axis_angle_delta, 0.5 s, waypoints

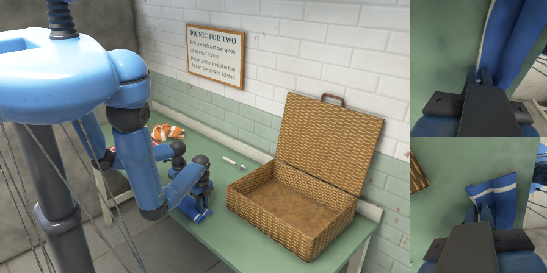R 425 -89 839, 0 0 -100, -100 1 0, 17. L 431 76 839, 0 0 -100, -100 0 0, 14. Base. Camera -274 -946 1772, 57 67 -47, 75 -66 -3

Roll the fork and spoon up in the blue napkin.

right position: 0.0 -0.1 -0.3; rotation: 0.17 -0.98 0.05 0.1
left position: 0.0 -0.1 -0.5
base: 0.0 0.0 0.0
